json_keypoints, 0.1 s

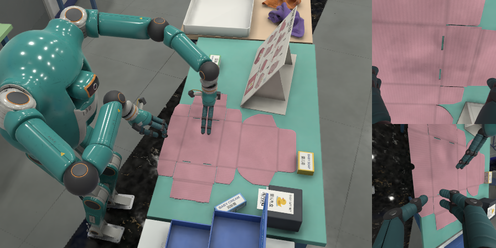R 426 -63 125, 50 20 -84, 86 -2 50, 22, tips 0 -21 145, 12 19 146, -12 19 146. L 587 120 50, -1 1 -100, 1 100 1, 126, tips 0 102 126, 12 -102 129, -12 -102 129. Base. Camera 750 -878 1139, -17 64 -75, 98 19 -6
{"right": {"points": [366.5, -87.2, 226.4, 407.9, -62.9, 114.4, 444.4, -63.6, 135.7], "thumb": [0.0, -20.8, 145.0], "index": [11.5, 18.5, 145.9], "middle": [-11.5, 18.5, 145.9]}, "left": {"points": [587.3, 119.2, 170.2, 587.1, 193.0, 50.6, 586.3, 46.9, 49.7], "thumb": [0.0, 101.6, 125.8], "index": [11.5, -102.0, 128.7], "middle": [-11.5, -102.0, 128.7]}, "base": [0.0, 0.0, 0.000]}

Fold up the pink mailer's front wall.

{"right": {"points": [366.7, -87.2, 226.3, 406.7, -62.8, 113.5, 446.1, -63.6, 136.5], "thumb": [0.0, -21.9, 145.4], "index": [11.5, 20.9, 146.3], "middle": [-11.5, 20.9, 146.3]}, "left": {"points": [586.8, 118.5, 147.3, 586.8, 192.2, 27.7, 585.9, 46.2, 26.9], "thumb": [0.0, 102.6, 125.3], "index": [11.5, -102.3, 128.5], "middle": [-11.5, -102.3, 128.5]}, "base": [0.0, 0.1, 0.000]}
